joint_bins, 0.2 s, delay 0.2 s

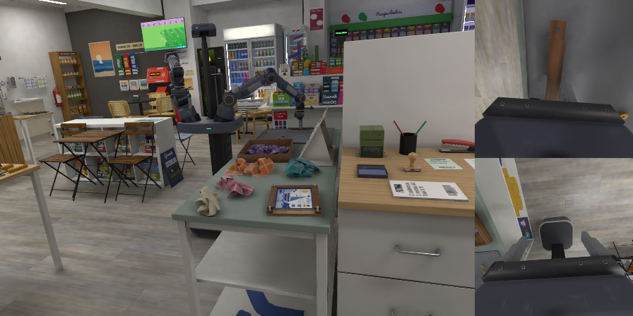R joints -46 35 -18 83 -7 74 33, 445 5 306, 0 0 -100, 0 -100 0, 110. L joints 105 46 -21 68 30 52 -41, -169 689 37, 0 0 -100, 100 2 0, 27. Torso joints 557. Base. Camera 2388 1055 576, -90 -32 -28, -31 95 -8

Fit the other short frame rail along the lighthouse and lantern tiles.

128 128 128 128 128 128 128 255 125 117 132 134 119 131 107 44 128 128 128 128
